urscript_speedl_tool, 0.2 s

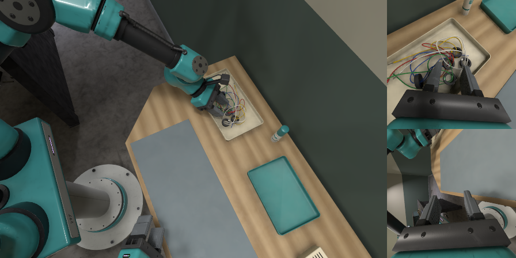R -112 581 -31, 14 49 86, 40 77 -50, 50. L 87 651 342, 70 64 -30, -40 0 -92, 41. Camera 686, -1 93 37, 100 1 0

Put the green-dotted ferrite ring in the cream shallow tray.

speedl(in_tool([0.000, 0.000, 0.000, 0.00, 0.00, 0.00]), a=5) # right
rq_move(119) # right
speedl(in_tool([0.000, 0.000, 0.000, 0.00, 0.00, 0.00]), a=5) # left
rq_move(143) # left
